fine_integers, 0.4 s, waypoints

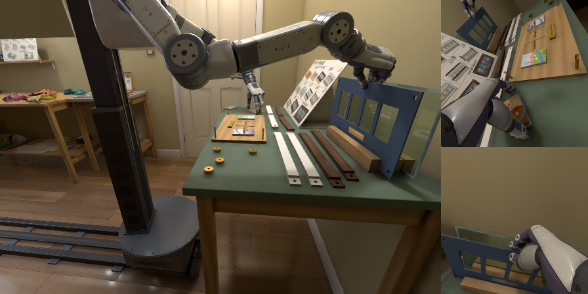R 743 -339 1004, 36 40 -84, 92 -30 26, 0, tips 16 42 124, 24 54 125, 6 54 126, -10 42 56, -22 41 51. L 547 202 827, 0 1 -100, -34 94 1, 92, tips 15 6 125, 24 -100 126, 7 -101 125, -10 -40 66, -21 -39 59. Base. Camera 299 -889 1078, 5 92 -40, 100 -6 -3
74344,-33896,100372,-23027,-18030,-8503,0,1553,4240,12377,2423,5386,12509,624,5370,12575,-1047,4190,5608,-2191,4101,5111,54660,20164,82744,-5438,30922,101,9198,1495,629,12475,2375,-10048,12577,677,-10090,12495,-986,-4012,6587,-2136,-3879,5940,0,0,0

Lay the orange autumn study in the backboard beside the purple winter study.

74328,-33921,100369,-22996,-18095,-8412,0,2183,8231,9883,1902,3383,11451,424,2870,10875,-1069,4213,5586,-2146,4102,5101,54703,20148,81544,-5538,30912,61,9219,1499,637,12488,2373,-10031,12582,677,-10107,12494,-988,-4016,6603,-2078,-3952,5953,5,5,1
